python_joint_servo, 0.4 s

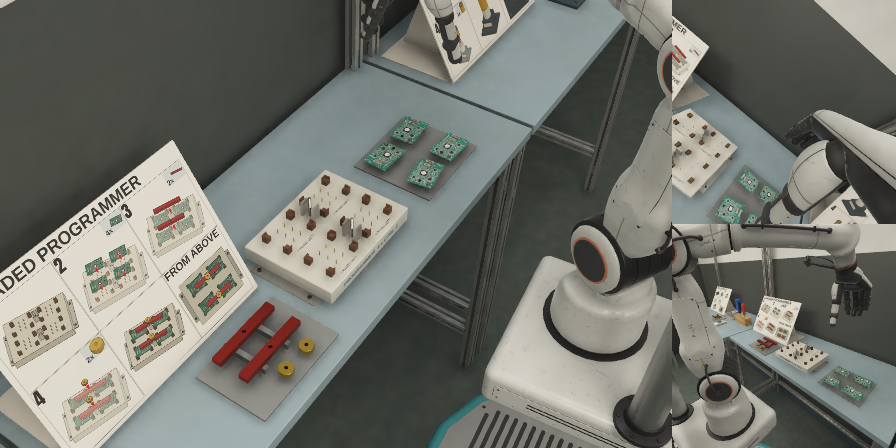R joints 34 -12 105 5 67 -59, 506 -186 309, 0 0 -100, 100 0 0, 136, tips 21 -16 175, 30 148 177, 6 149 178, -18 150 173, -40 147 146. Torso joints 466. Base. Camera 20 961 1121, 34 -61 -71, -88 -48 0
arm.servo_j([0.586, -0.214, 1.832, 0.083, 1.177, -1.037])
arm.gripper.move(0.136)
arm.move_thumb(0.021, -0.016, 0.175)
arm.move_index(0.030, 0.148, 0.177)
arm.move_middle(0.006, 0.149, 0.178)
arm.move_ring(-0.018, 0.150, 0.173)
arm.move_little(-0.040, 0.147, 0.146)
torso.move(0.466)
base.move(0.000, 0.000, 0.000)

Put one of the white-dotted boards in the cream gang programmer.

arm.servo_j([0.586, -0.215, 1.828, 0.081, 1.182, -1.037])
arm.move_thumb(0.021, -0.015, 0.175)
torso.move(0.423)
